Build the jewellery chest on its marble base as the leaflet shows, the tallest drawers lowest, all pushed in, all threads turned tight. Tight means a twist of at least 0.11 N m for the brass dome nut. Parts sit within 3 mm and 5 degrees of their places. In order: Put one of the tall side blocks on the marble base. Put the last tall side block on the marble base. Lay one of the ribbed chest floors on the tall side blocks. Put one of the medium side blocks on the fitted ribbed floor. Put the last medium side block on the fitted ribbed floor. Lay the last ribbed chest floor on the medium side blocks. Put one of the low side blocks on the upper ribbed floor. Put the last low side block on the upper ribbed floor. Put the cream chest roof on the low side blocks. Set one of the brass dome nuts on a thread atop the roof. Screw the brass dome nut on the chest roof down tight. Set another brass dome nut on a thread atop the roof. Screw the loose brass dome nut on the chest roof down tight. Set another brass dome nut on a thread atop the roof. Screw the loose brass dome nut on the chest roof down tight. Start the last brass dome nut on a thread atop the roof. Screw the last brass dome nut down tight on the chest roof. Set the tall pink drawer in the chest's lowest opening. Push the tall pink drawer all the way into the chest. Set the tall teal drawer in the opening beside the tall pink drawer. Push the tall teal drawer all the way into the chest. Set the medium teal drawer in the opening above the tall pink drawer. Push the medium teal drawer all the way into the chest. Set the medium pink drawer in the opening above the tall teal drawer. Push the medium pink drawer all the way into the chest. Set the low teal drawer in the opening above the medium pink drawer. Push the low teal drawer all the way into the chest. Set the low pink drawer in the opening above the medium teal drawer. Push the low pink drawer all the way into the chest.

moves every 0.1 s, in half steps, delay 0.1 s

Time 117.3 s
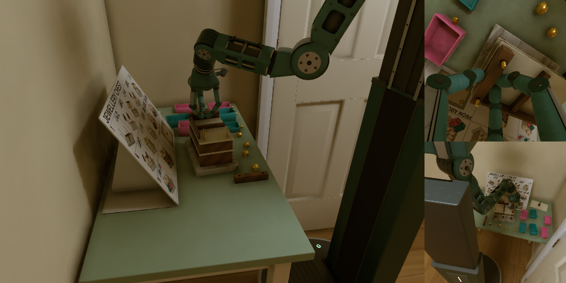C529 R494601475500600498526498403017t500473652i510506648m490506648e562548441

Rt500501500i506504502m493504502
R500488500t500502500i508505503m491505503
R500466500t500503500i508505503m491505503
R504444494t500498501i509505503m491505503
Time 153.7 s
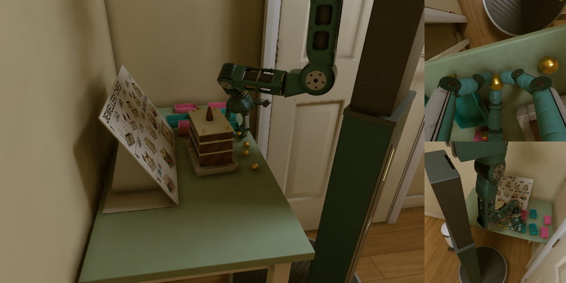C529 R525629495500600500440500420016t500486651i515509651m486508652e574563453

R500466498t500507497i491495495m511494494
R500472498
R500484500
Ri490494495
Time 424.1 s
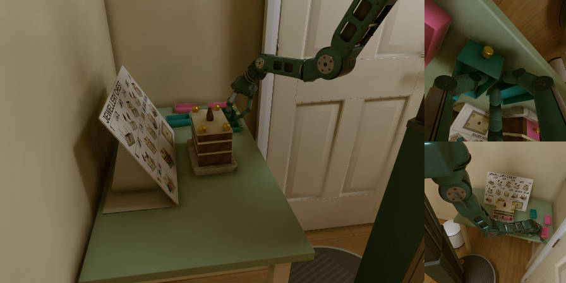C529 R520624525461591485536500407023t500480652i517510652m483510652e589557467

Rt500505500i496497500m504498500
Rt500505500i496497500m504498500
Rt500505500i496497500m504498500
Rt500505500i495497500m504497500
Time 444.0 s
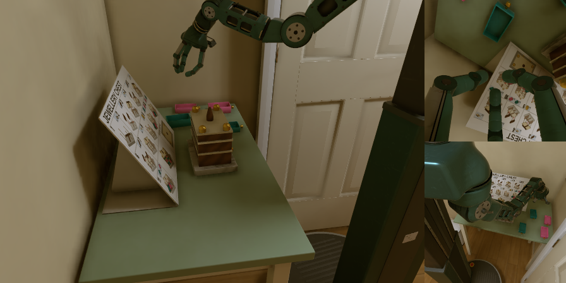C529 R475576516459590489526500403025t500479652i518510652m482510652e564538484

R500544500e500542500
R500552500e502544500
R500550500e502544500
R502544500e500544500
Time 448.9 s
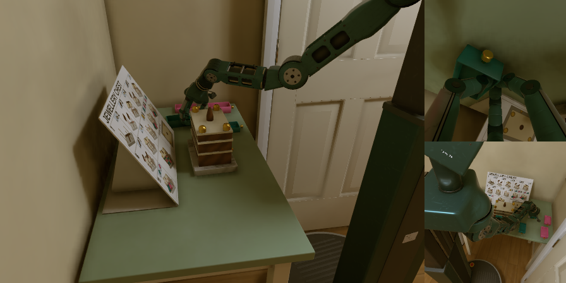C529 R475626516459591489526500403000t500490652i505503651m495503651e565570484

R500468500
R500472500
R500482500
R500494500500500498500
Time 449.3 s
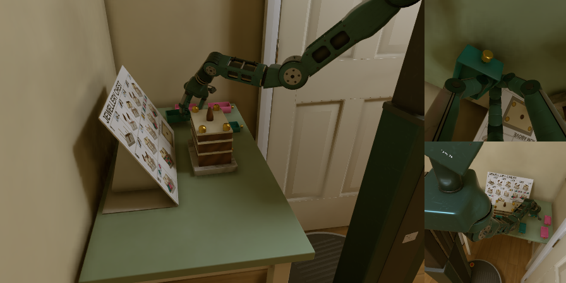C529 R475620516459590489526500403000t500490652i505503651m495503651e565570484

hold
R500500500
R504498498
R522494489500500502500
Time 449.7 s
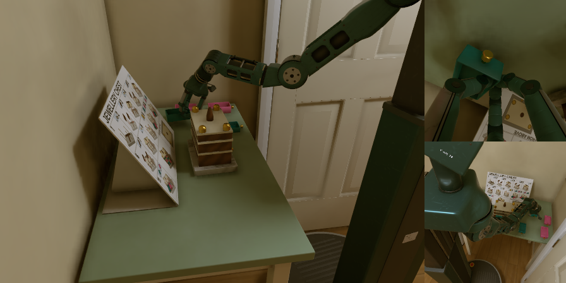C529 R475619516460591489526500403000t500490652i505503651m495503651e565569484

R545488476
R569484462500498504500
R586480455500498504500
R596480453500498504500
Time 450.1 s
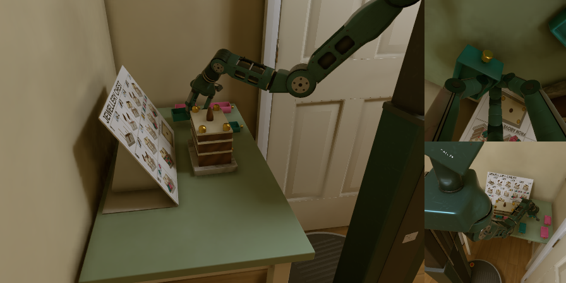C529 R483617512458590489526500403000t500490652i505503651m495503651e574577480

R600480453
R600482453498498504500
R600482453498498504500
R600480453498498504500
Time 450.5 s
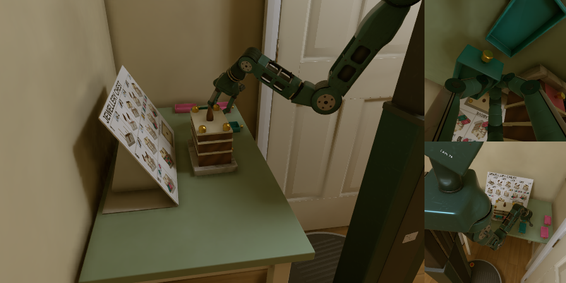C529 R504613502455589489527501404000t500490652i505503651m495503651e592588473

R598476451498498504500
R592470447498498508500
R582466441498498510500
R571468426498496510500
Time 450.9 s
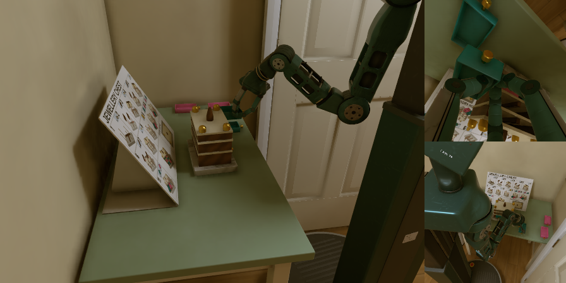C529 R524607491451586487528502404000t500490652i505503651m495503651e611593467

R559480418498496510500
R535512423
R510540438
R489546462
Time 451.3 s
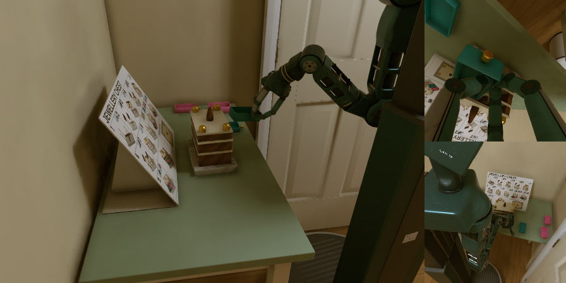C529 R537604475446583486529503404000t500490652i505503651m495503651e628593464

R481536481498500502500
R484518493
hold
R500500500
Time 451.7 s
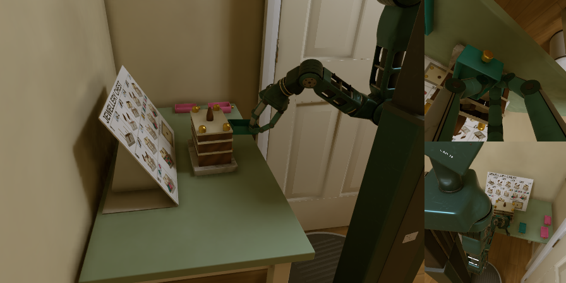C529 R534611470445582485529502404000t500490652i505503651m495503651e630593465

hold
R500500500
R494500500
R490498498502498500500
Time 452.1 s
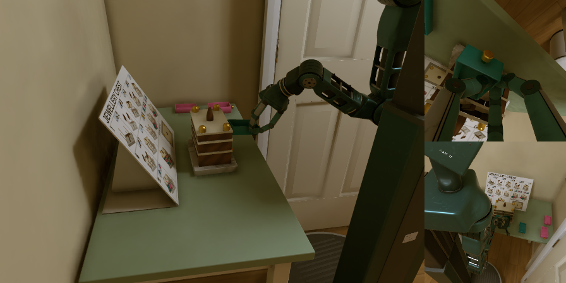C529 R534612469445582485529502404000t500490652i505503651m495503651e630593465

R488498498502498498500
R488500498
R490502498
R490500498
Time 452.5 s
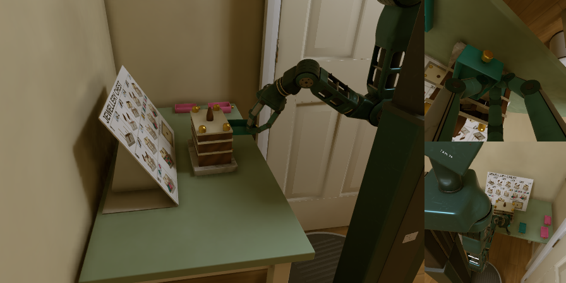C529 R532611469446583485530503405000t500490652i505503651m495503651e627593464

R492500500500500498500
R494500500502500494500
R494498502502500492500
R492492502502500488500
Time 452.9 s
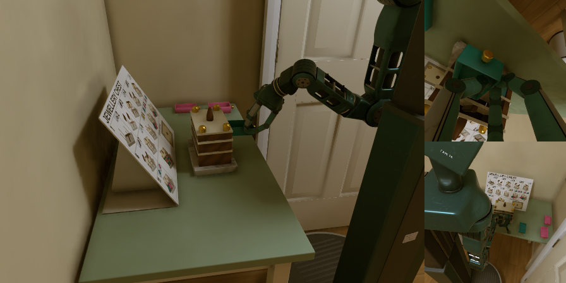C529 R530612469448584486530503405000t500490652i505503651m495503651e624593464

R492490502502500488500
R490490500502500488500
R490492500502500488500
R490494498502502492500
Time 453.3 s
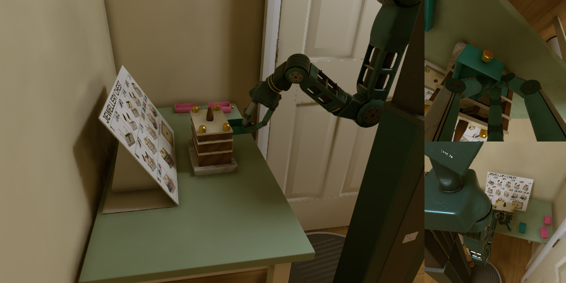C529 R528610469455588487530502405000t500490652i505503651m495503651e616593464

R492498496500506496500
R490498494500508500500
R488500494500508502500
R486500494500506500500
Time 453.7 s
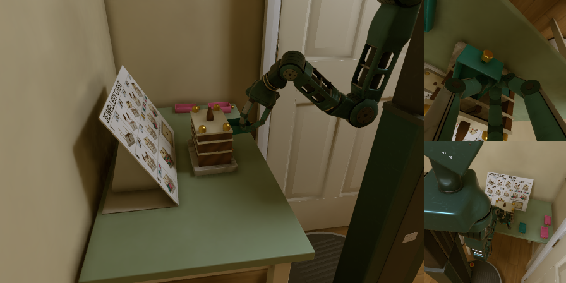C529 R527609468458590489527501404000t500490652i505503651m495503651e611593463

R486500494500506500500
R488500496500506500500
R488500496
R488500496500504500500
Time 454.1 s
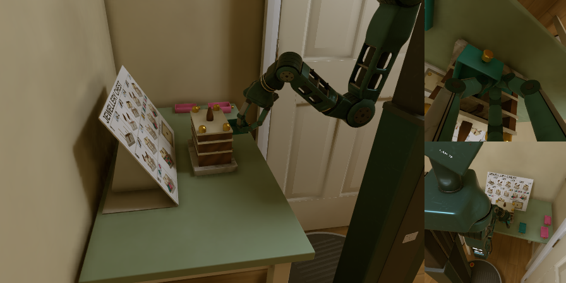C529 R525609467458590491523501403000t500490652i505503651m495503651e609592462

R488500494500506500500
R488500494
R490500494500504500500
hold
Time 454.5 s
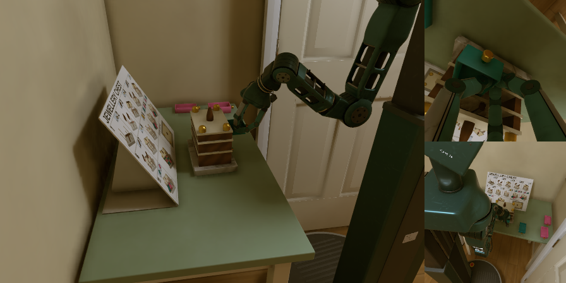C529 R522609466457590492520501402000t500490652i505503651m495503651e606592462

hold
R500500500
hold
Rt500527482i470483472m531482472
Rt500511494i487493491m513492491
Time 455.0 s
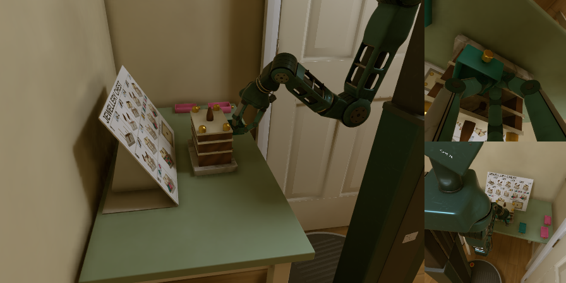C529 R521609465457590493519501402000t500490652i505503651m495503651e605592461

Rt500499500i501500500m500500501
Rt500499500m499500500
Rt500499500i501501500m499501500
Rt500499499i501501499m499501499
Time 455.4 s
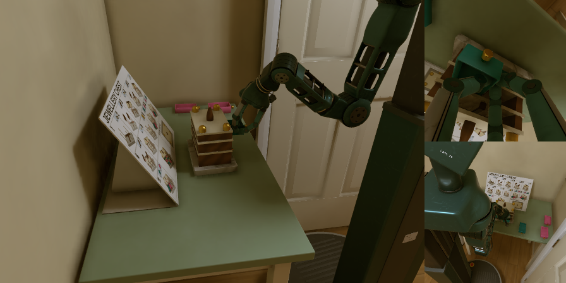C529 R521609465457590493519501402004t500487653i507504652m493504652e605592461

Rt500496499i504503499m495503499
Rt500494499i506504500m493504500
Rt500495500i506504501m493504501
Rt500499500
R500498500i500500501m501500501
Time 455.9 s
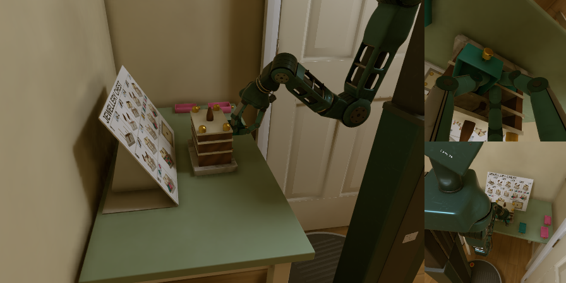C529 R521609465457590493519501402016t500481652i513507652m487508652e605592461

R510482502t500504501i497498501m503498501
R522464507t500504500m504498500
R539466525t500505500i495497500m505497500
R555482544t500505500i495497500m505497500
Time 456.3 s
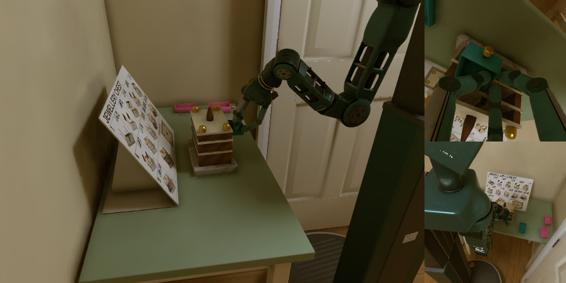C529 R523606466457590493519501402013t500484653i512507653m488507653e605592461

R558502552t500505500i495497500m505497500
R552518550t500505500i495497499m505497499
R529536531t500505500m504498499
R504546510t500505500
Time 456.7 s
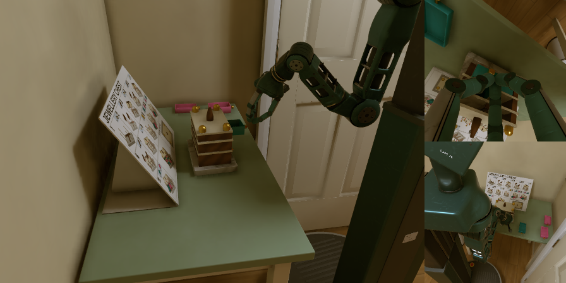C529 R535605476457590492519501402001t500490652i507504653m493504653e615593464

R480534497t500502499i495497498m504498498
R466512493t500504498i493496497m507496497
R460500493t500504497
R458498493
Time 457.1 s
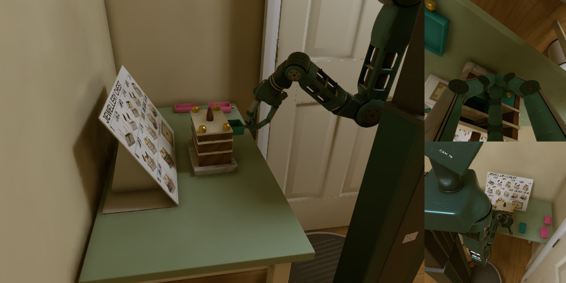C529 R533612477457590493519501402000t500492653i507504653m493504653e617593464

R456502493i492496496
R458500493i493496496m505497497
R464498493
R472498493
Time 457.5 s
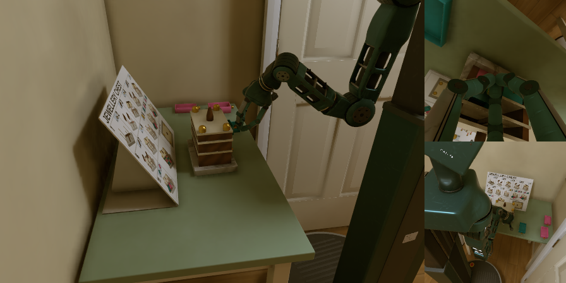C529 R524611475457590493519501402000t500491653i507504654m494503653e609592464

R478498495
R484500497t500504498m505497497
R488500500
R490500498
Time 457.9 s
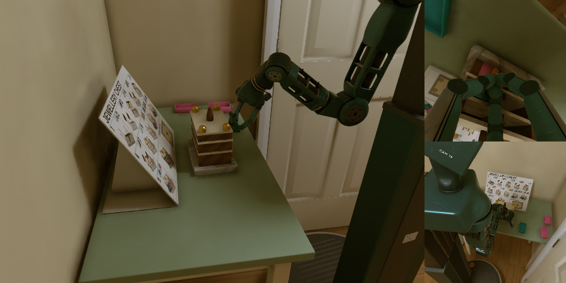C529 R519611474457590493519501402000t500491653i507504654m494503653e604592463

Ri494496496
hold
Rm504497497
Ri494497496
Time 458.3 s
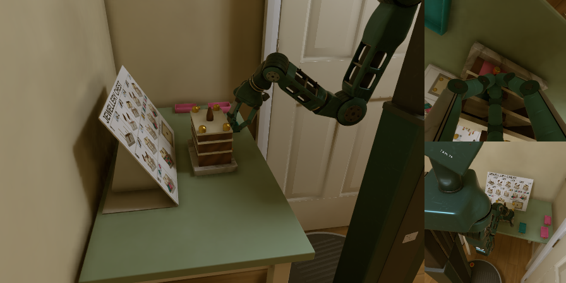C529 R518611474457590493519501402000t500491653i507504653m494503653e603591463

R502500502
R518494505t500500498i498499497m501500498
R536486511t500493500i506503499m493504500
R527474531t500488500i511507500m488507500
R506464556500502500500i511507501m488507501
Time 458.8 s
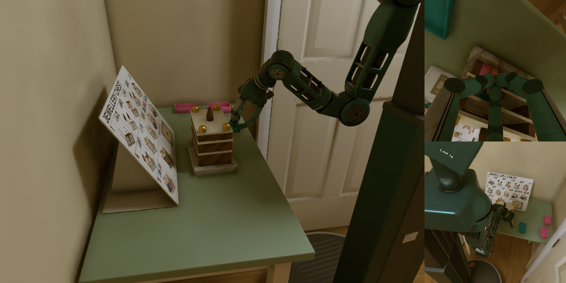C529 R522609475457590493519501402006t500488652i509505652m491505652e606592464

R489474580
R483492595i503502500m497502500
R483504601500502500500
R486508604500504500500
